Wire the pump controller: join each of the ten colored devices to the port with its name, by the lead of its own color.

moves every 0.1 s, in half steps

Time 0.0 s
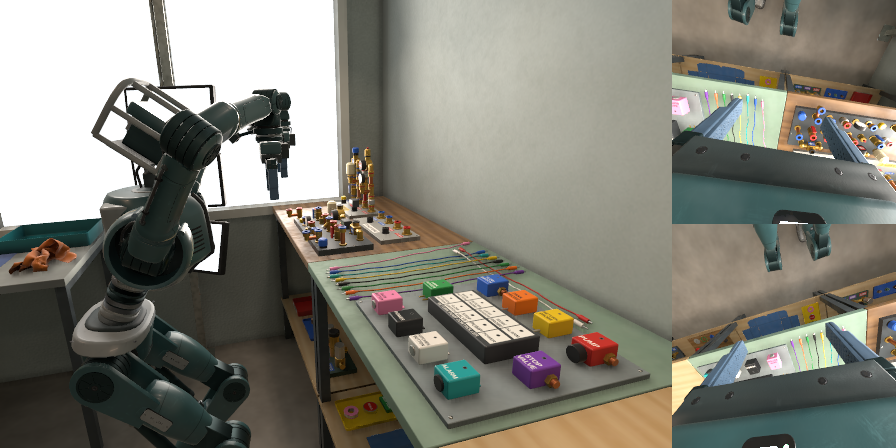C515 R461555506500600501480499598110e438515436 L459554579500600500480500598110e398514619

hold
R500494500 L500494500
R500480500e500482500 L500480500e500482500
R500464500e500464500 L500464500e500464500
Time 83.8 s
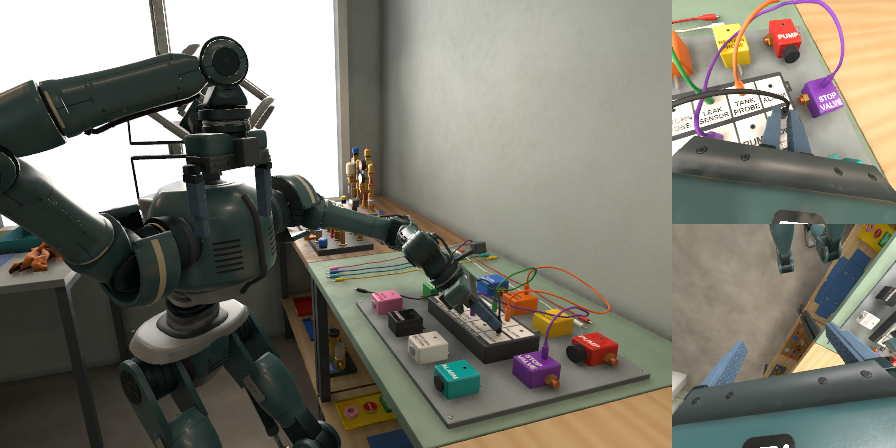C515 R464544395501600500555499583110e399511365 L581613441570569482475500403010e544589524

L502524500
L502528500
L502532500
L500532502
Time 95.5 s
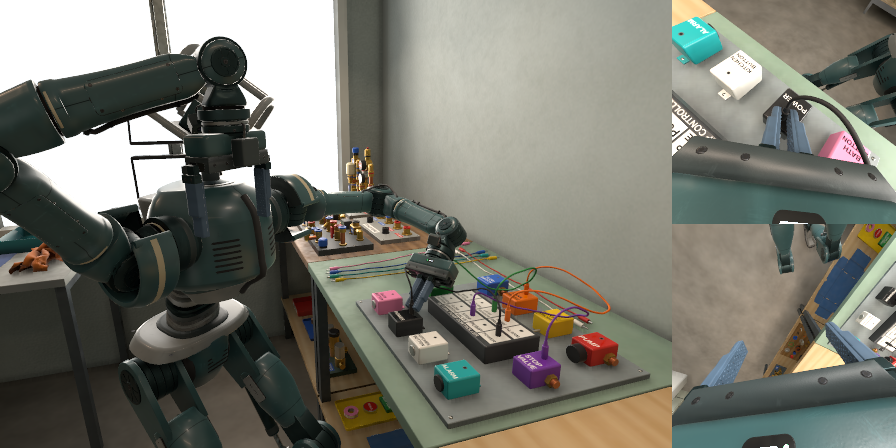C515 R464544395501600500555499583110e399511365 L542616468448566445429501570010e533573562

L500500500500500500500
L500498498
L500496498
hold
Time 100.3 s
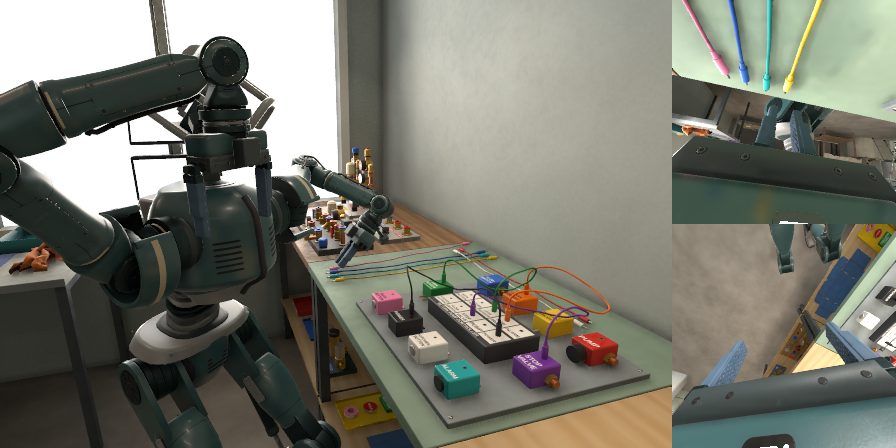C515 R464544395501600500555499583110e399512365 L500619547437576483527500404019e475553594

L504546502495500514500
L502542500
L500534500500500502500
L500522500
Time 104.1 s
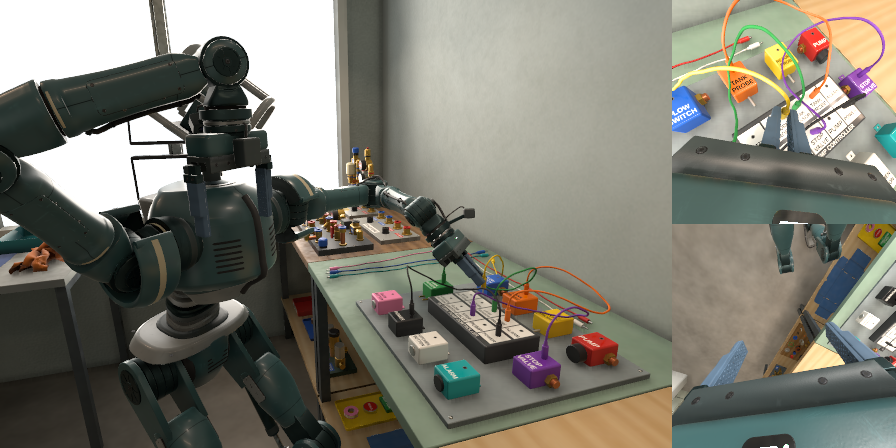C515 R464544395501600500555499583110e399511365 L585606476562570464449501414010e529568567

L498514500
L500504500
hold
hold
hold
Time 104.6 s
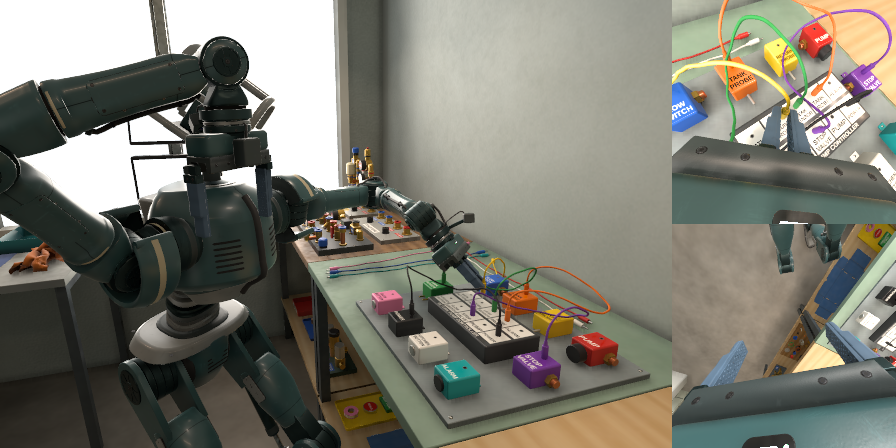C515 R464544395500600500555499583110e399511365 L585607476561570464449501414010e529568567

L502504508500498500500
L505508514
L504512510500498500500
L502516504
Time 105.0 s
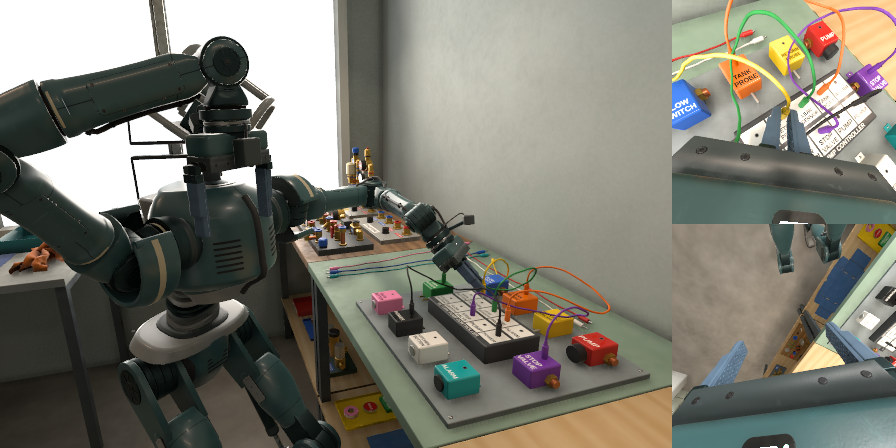C515 R464544395500600500555499583110e399511365 L585610478562570465450501413010e528568568

L500518500
L500518500
L500518500
L500520500
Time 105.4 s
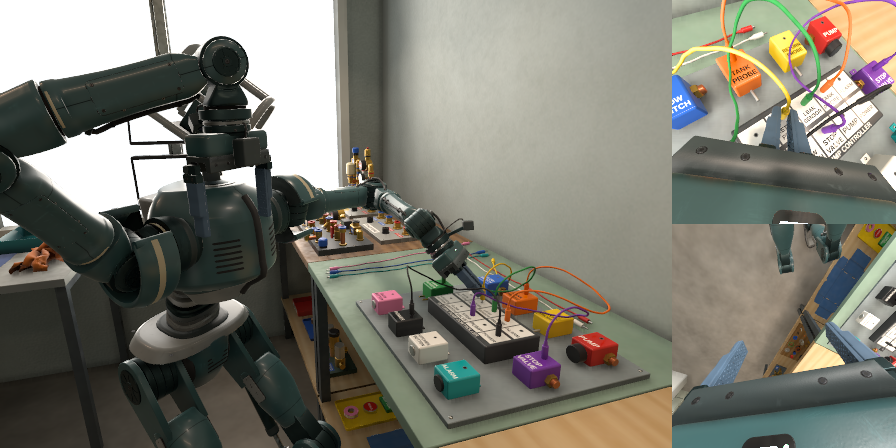C515 R464544395501600500555499583110e399511365 L585612478562570465450501413010e528569568

L500524502
L500524502
L500532502
L500534500
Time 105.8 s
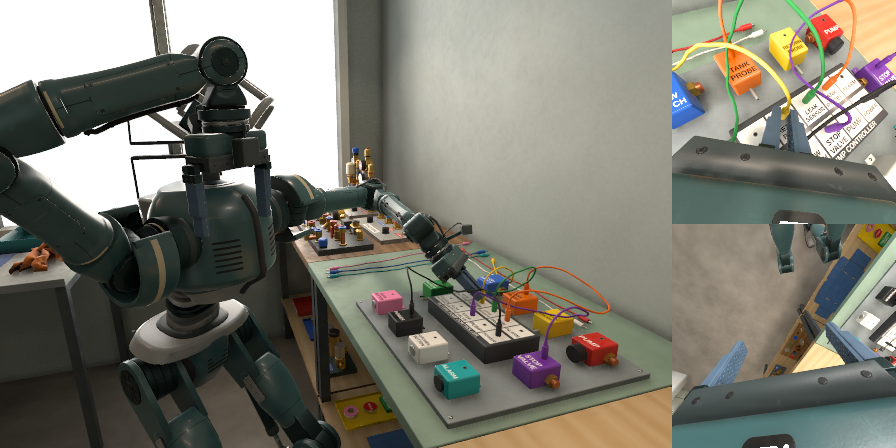C515 R464544395501600500555499583110e399511365 L585615478564568464450501413010e528570569

L500530500
hold
hold
hold
L500514500502500504500
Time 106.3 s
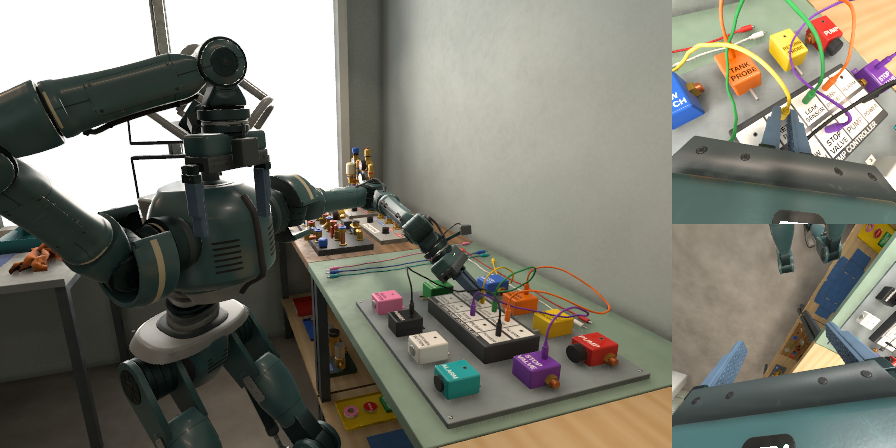C515 R464544395501600500555499583110e399511365 L585615478564568464450501413010e528570569

L500500500502500502500
L500496500502500500500
L500496500500500500500
hold
hold
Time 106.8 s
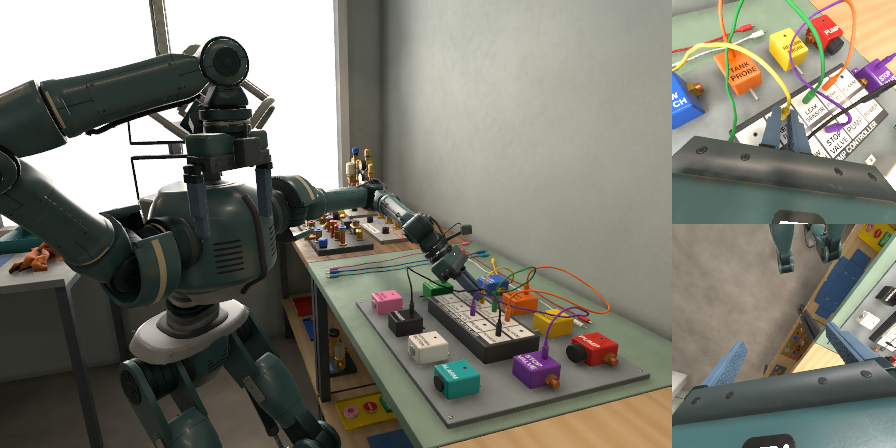C515 R465544395500600500555499583110e399511365 L585615478564568464450501413010e528570569

L500496500500500498510
L500496500500500498509
hold
hold
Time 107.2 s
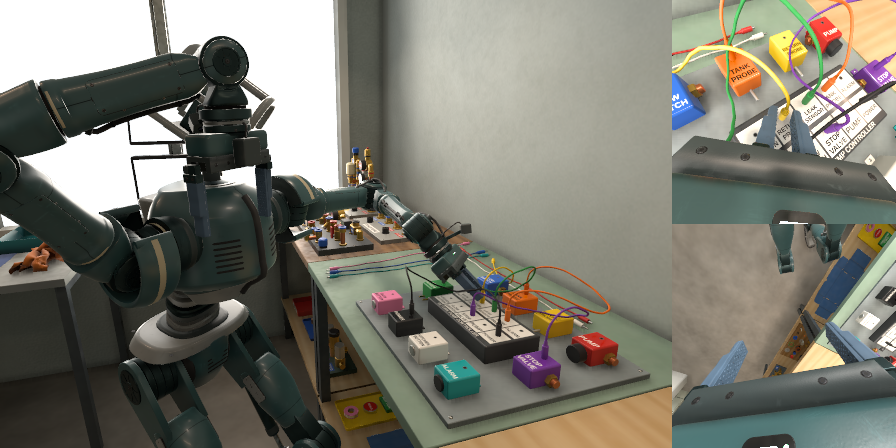C515 R464544395501600500555499583110e399511365 L585614478564568464450502413019e528570569

L498500502
L488488505
L480470511498498502500
L475440515494492506500
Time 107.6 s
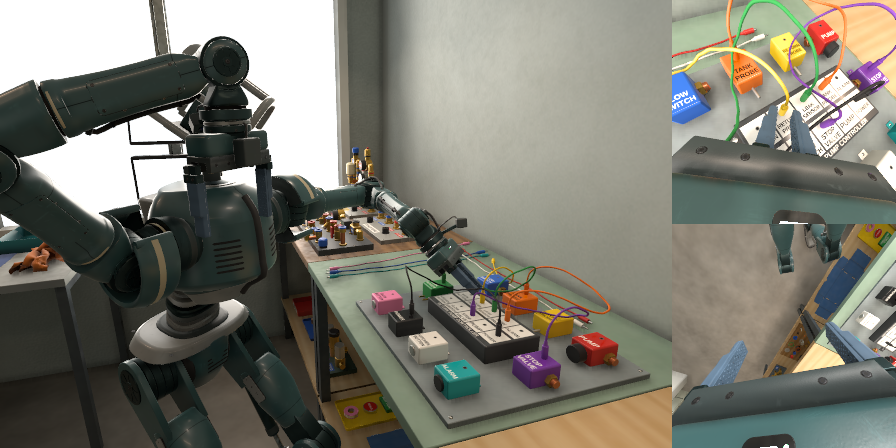C515 R464544395500600500555499583110e399511365 L582609480564568464452500412019e527569570

L477414515490482510500
L485392513475462521500
L497382516463442530500
L513388531457430534500
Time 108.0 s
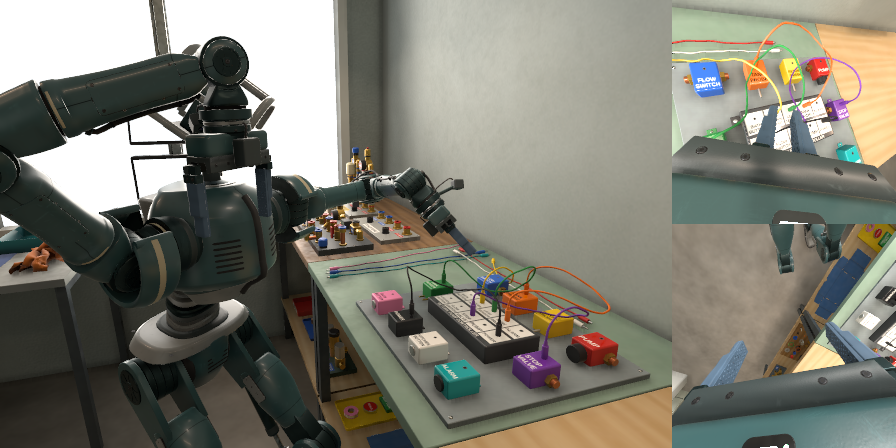C515 R464544395500600500555499583110e399511365 L580588483564571470478479405019e527565570

L526404547453424534500
L541438568453420532500
L551470582453414530500
L556494588451412526500
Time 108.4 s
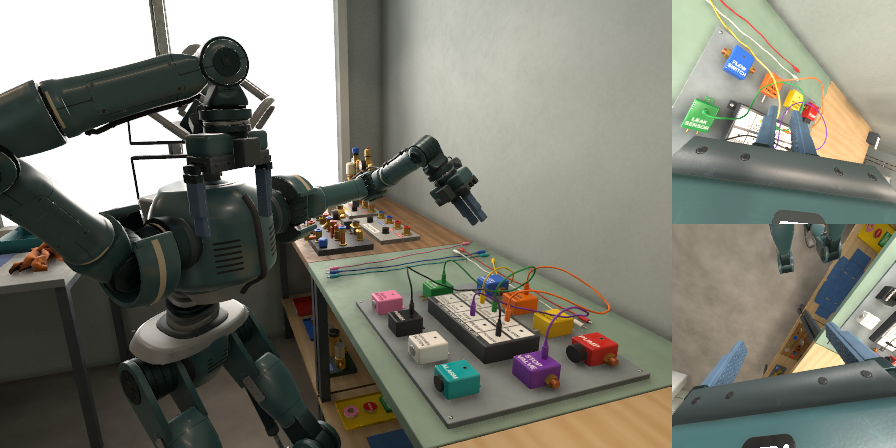C515 R464544395501600500555499583110e399511365 L590573500560578482550446432019e528563570

L556506586453412524500
L554512588453408522500e490496510
L554512586455408518500e492496506
L554512588457408514500e496500502
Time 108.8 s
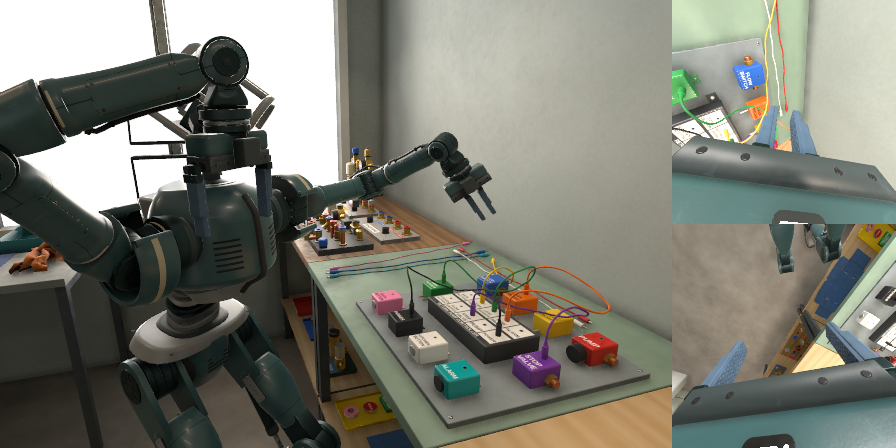C515 R464544395501600500555499583110e399511365 L602576519556583494583444502019e525562572

L554514588457406512500e500502498
L552516588458404508500e504500496
L550520590460404504500
L550528592462406502500
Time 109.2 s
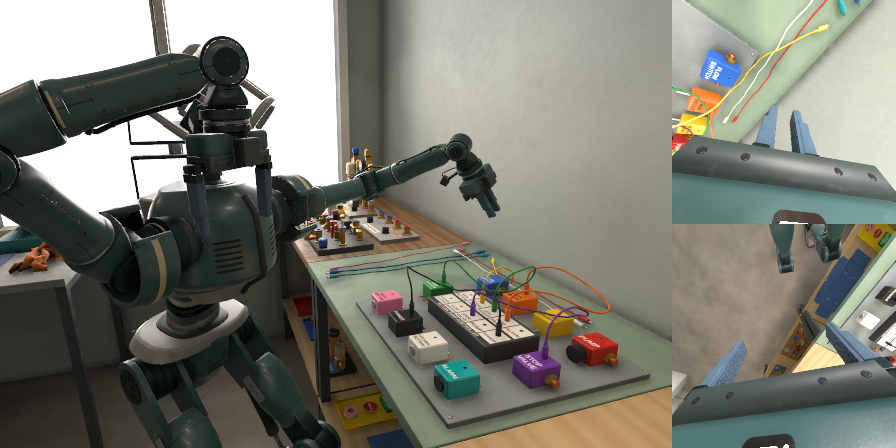C515 R464544395501600500555499583110e399511365 L613580540551586506557461572019e526563571

L548534594464406500500
L546542596466406497500
L544548600468406493500
L544556602468410491500
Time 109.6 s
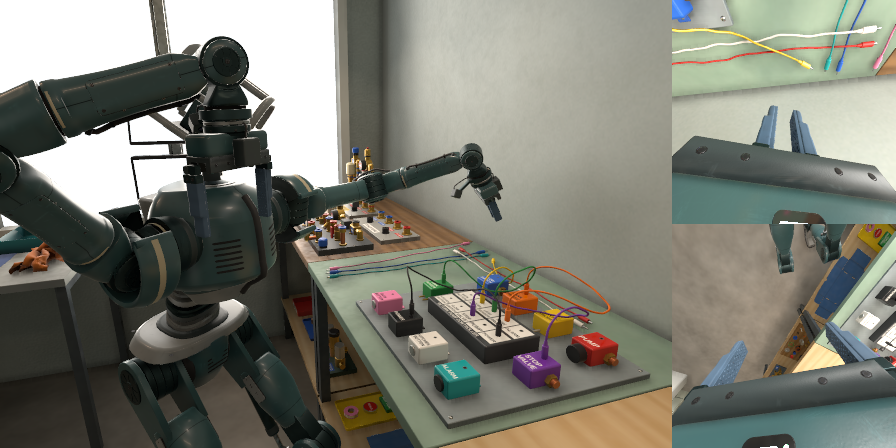C515 R464544395501600500555499583110e399511365 L622588559546587517500481598019e529564568

L542562600472418489500
L532564583480436491500
L523560565488458493500
L512550539494480496500
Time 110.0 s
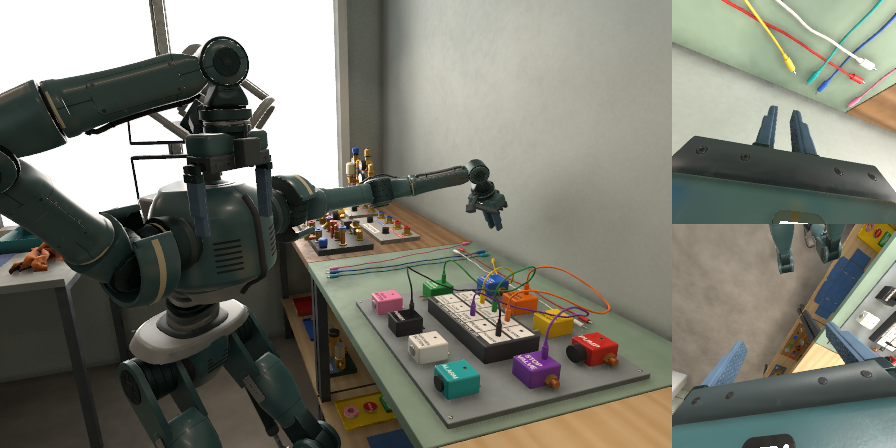C515 R464544395501600500555499583110e399511365 L629602578541588524453498588019e533567563

L505538516
L502522506
L500510502
L500504500
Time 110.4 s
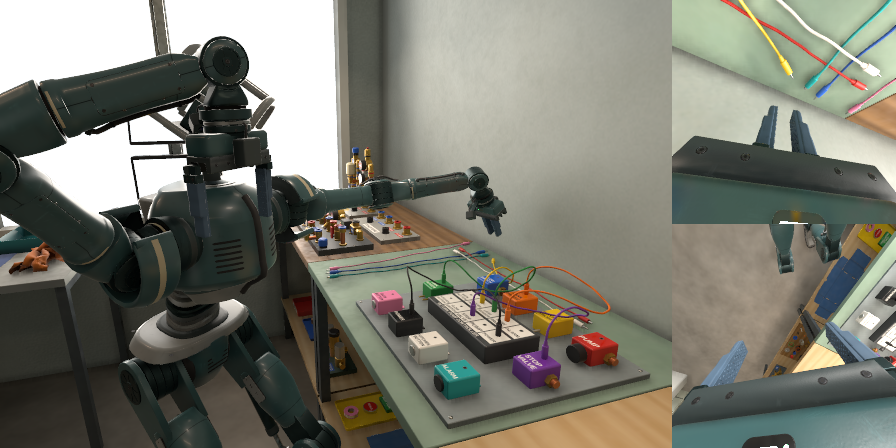C515 R464544395501600500555499583110e399511365 L630607580542588524451499587019e533568563

hold
hold
hold
L500514496506490494507e489498512
L500528494515480487500
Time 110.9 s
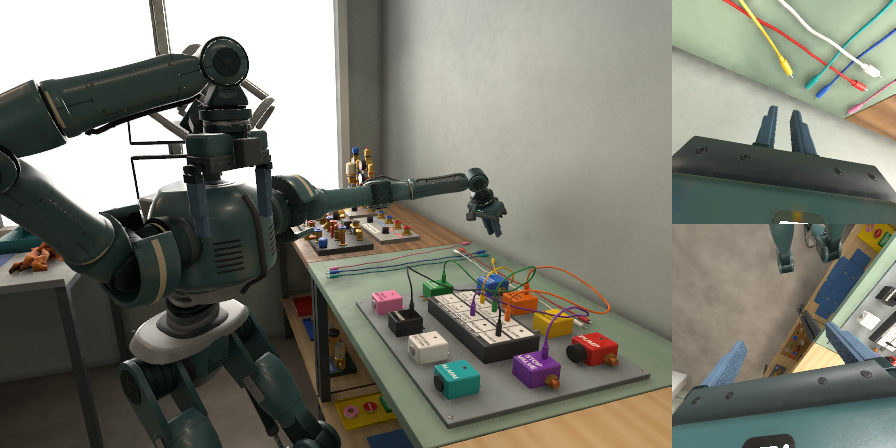C515 R464544395500600500555499583110e399511365 L630608580542587525450499586019e532568564

L500540490521472479500
L498548490525466473500
L498554492527464469500
L498554494525466469500
